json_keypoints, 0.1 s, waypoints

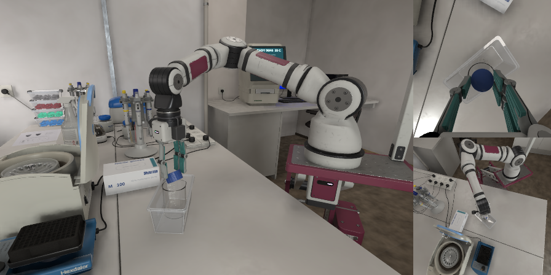R 543 -430 149, -1 1 -100, -94 33 1, 45. Camera 1043 -111 431, -88 -37 -30, -39 92 0
{"arm": {"points": [544.1, -430.8, 269.1, 573.7, -440.4, 148.7, 512.3, -418.8, 149.5]}}

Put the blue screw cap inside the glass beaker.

{"arm": {"points": [545.2, -429.4, 249.2, 570.1, -439.4, 129.0, 517.5, -420.9, 129.5]}}
